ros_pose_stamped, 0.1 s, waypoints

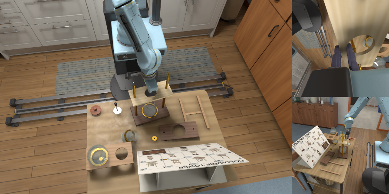R 483 45 944, 0 -1 -100, 99 17 0, 14. Base. Camera 1001 -48 1742, -49 8 -87, 15 99 0
pose: {position: {x: 0.4825, y: 0.0450, z: 0.9438}, orientation: {x: 0.646, y: 0.764, z: -0.006, w: 0.004}}
gripper: {position: 0.0141}
base: {forward: 0.0000, left: 0.0000, turn_left: 0.000}

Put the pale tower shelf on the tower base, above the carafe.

pose: {position: {x: 0.4834, y: 0.0453, z: 0.9108}, orientation: {x: 0.647, y: 0.763, z: -0.003, w: 0.003}}
gripper: {position: 0.0077}
